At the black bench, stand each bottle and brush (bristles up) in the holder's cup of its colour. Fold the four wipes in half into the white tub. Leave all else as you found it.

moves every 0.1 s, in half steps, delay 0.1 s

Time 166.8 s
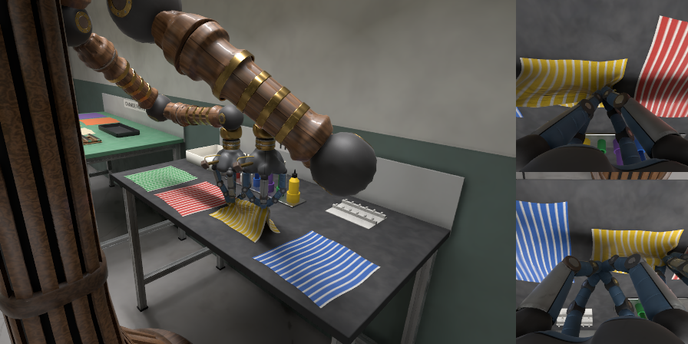C519 R510602476500600500502500600000t500490675i512499671m499503671r486500673e539537376 L482611506500600500400500502014t500511683i504497681m500477681r484499681e403544573

hold
Lr515501492
hold
L498496501
L498494501
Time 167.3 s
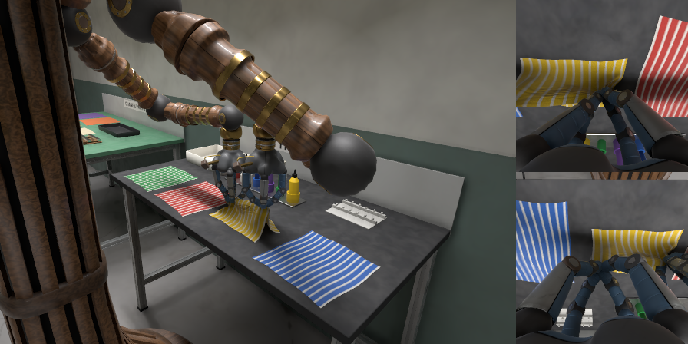C519 R510602476500600500502500600000t500490675i512499671m499503671r486500673e539537376 L482611506500600500400500502013t500511682i504498681m500479681r484499681e403544573

L496492500
L496490500
L497486499
L497484499
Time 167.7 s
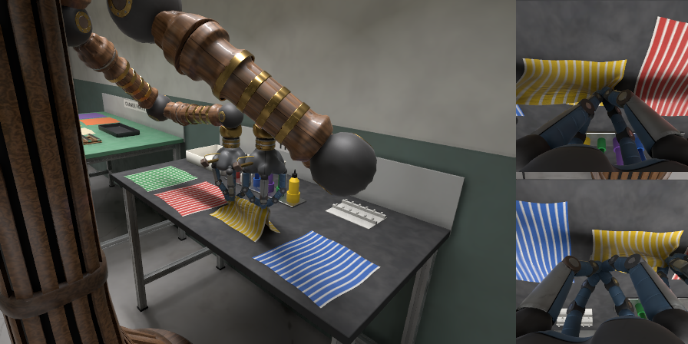C519 R510602476500600500502500600000t500490675i512499671m499503671r486500673e539537376 L482609506500600500400500502013t500511682i504498681m500479681r484499681e403544574

L498482501
L498480501
L497482499
L497482499
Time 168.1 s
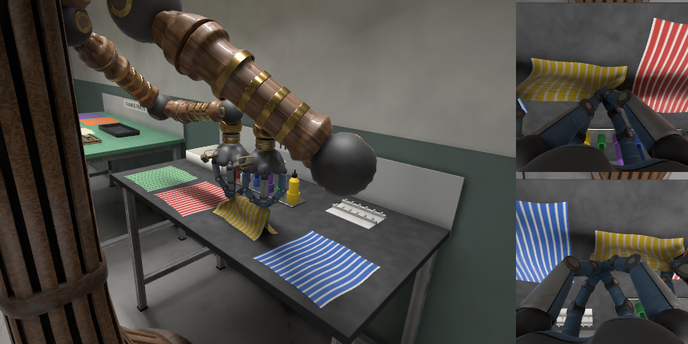C519 R510602476500600500502500600000t500490675i512499671m499503671r486500673e539537376 L482605506500600500400500502013t500511682i504498681m500479681r484499681e404543574

L497482499
L497484499
L499486498
L499488498
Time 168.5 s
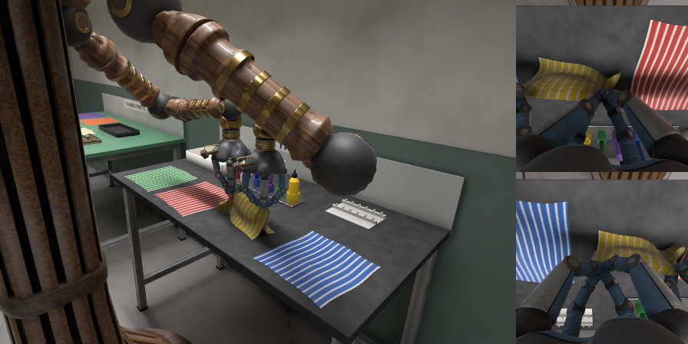C519 R510602476500600500502500600000t500490675i512499671m499503671r486500673e539537376 L482602506500600500400500502013t500511682i504498681m500479681r484499681e404542574

L497492499
L497494502
L497494502
hold
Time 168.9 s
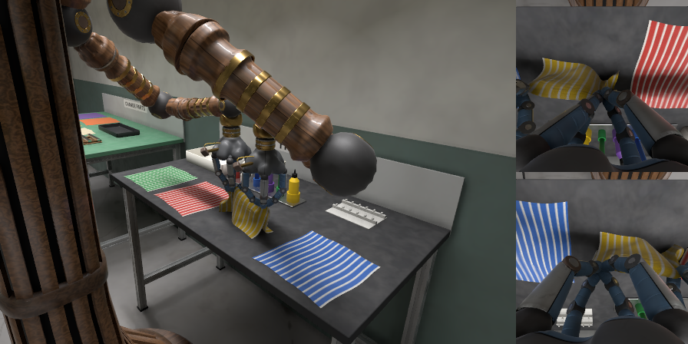C519 R510602476500600500502500600000t500490675i512499671m499503671r486500673e539537376 L482600506500600500400500502013t500511682i504498681m500479681r484499681e405541574

hold
L497500499
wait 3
R498490501 L497490499
R498482501 L497480499e508486507
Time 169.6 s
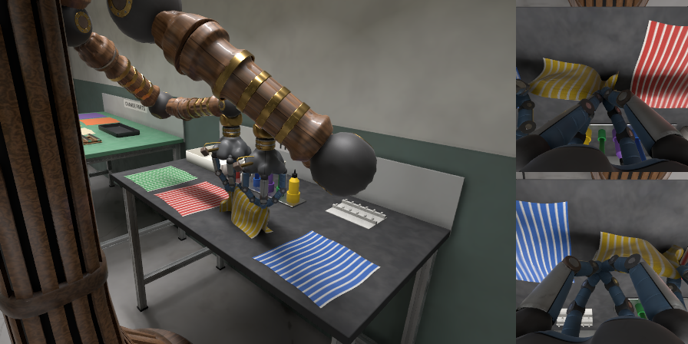C519 R510602476500600500502500600000t500490675i512499671m499503671r486500673e539537376 L482600505500600500400500502013t500511682i504498681m500479681r484499681e405541575

R496472500 L498472501e517466518
R496464500 L497464502e522450527
R492454507e527468519 L491454505e515454526
R485450510e541452532 L486450512e507452528
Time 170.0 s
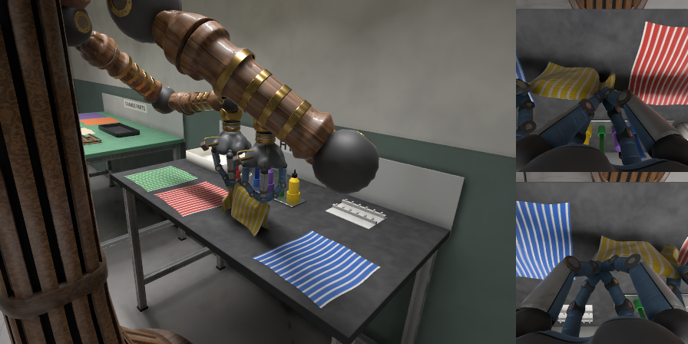C519 R510597476500600501502499600000t500490675i512499671m499503671r486500673e540536377 L482595506500600500400500502013t500511682i504498681m500479681r484499681e408535578

R476456523e535464547 L476456523e494446538
R466468533e531470560 L466468533e475458537
R462476539e532466569 L462476539e459476530
R461480540e520482569 L462480542e455486525
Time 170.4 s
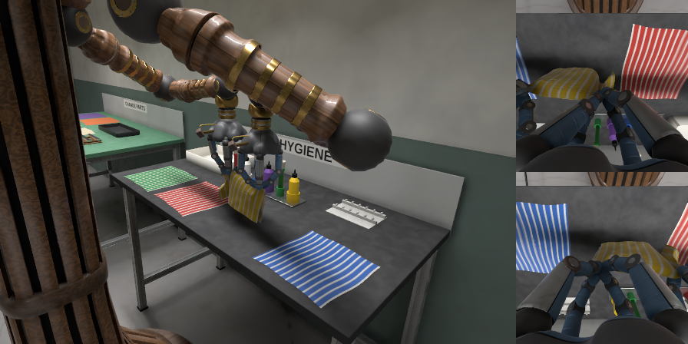C519 R506588480500600501502499600000t500490675i512499671m499503671r486500673e548527386 L479586509501600500400501502013t500511682i504498681m500479681r484499681e406525585

R464484543e507502567 L464486543e451488523
R465490544e500510566 L465490544e450488521
R469494547e506496568 L469494547
R473496550e516468574 L472496548
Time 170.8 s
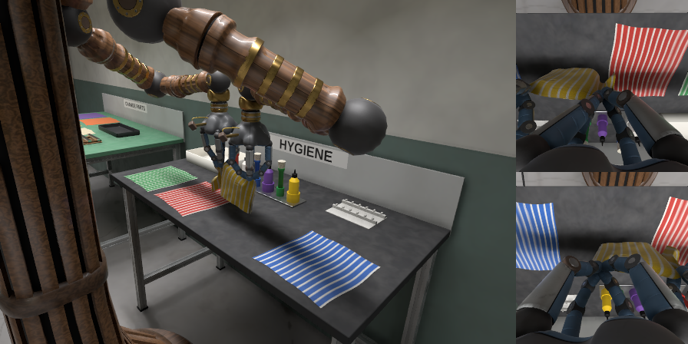C519 R498584490500600500502500600000t500490675i512499671m499503671r486500673e550526402 L470582520501600500400501502013t500511682i504498681m500479681r484499681e395522591

R474496551e512470571 L473496550
R473498550e499492564 L474498551
R471498551 L473498550501498502500
R472498548 L472496548
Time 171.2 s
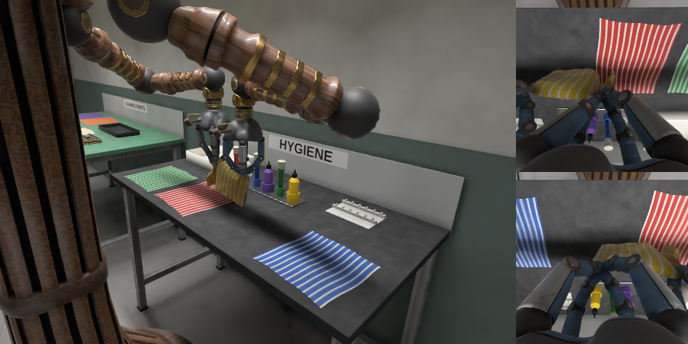C519 R492584502500600500502500600000t500490675i512499671m499503671r486500673e552521417 L465582531501600500400501502013t500511682i504498681m500479681r484499681e382519595

R475498541 L476496543
R479496537 L480498538
R484498529 L483498530
R486498524 L486498524
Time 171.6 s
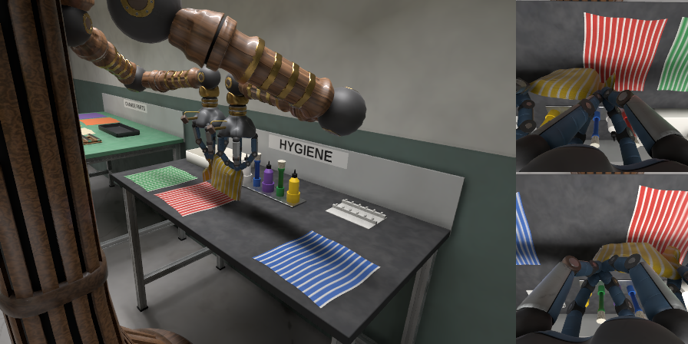C519 R487584512500600500502500600000t500490675i512499671m499503671r486500673e549523429 L460582541500600500400500502013t500511682i504498681m500479681r484499681e372517597

R489498517 L489498517
R492498511 L492498511
R496500505 L496498505
hold
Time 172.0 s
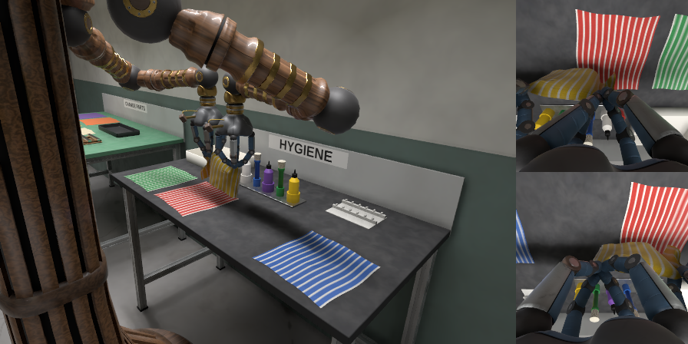C519 R484584516500600500502500600000t500490675i512499671m499503671r486500673e548523435 L457582546500600500400500501013t500511682i504498681m500479681r484499681e367516597

hold
hold
hold
hold
